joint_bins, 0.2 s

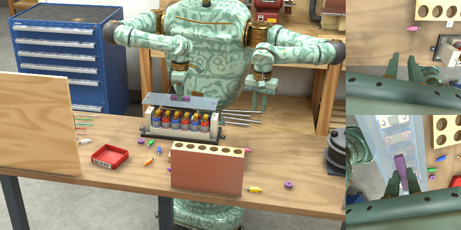R joints 104 11 -94 108 -116 103 -38, 371 14 171, 0 0 -100, 98 21 0, 18. L joints 95 78 -83 132 132 -115 -88, 347 326 175, 0 0 -100, 0 -100 0, 21. Torso joints 341. Base. Camera 1737 624 917, -79 -37 -49, -42 91 -1

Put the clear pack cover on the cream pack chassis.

121 123 123 123 124 123 129 0 128 128 128 128 128 128 127 49 128 128 128 128
